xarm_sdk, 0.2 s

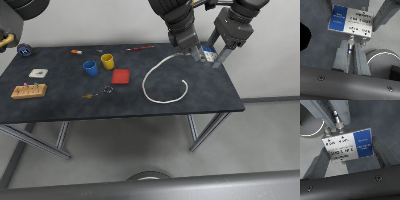R 490 -228 1044, 0 21 -98, 100 -1 0, 74. L 486 -173 1052, 4 -54 -84, -100 2 -6, 10. Camera 122 -4 1343, 57 -3 -82, -6 -100 0
right.set_servo_cartesian([490.4, -227.6, 1044.2, -180.0, -12.2, 89.4])
right.set_gripper_position(573)
left.set_servo_cartesian([485.6, -172.8, 1052.3, -175.7, -32.3, -93.3])
left.set_gripper_position(81)

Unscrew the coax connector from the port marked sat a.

right.set_servo_cartesian([490.6, -227.9, 1044.8, -179.6, -12.5, 89.6])
right.set_gripper_position(499)
left.set_servo_cartesian([485.6, -173.0, 1050.5, -206.8, -28.5, -71.3])
left.set_gripper_position(0)
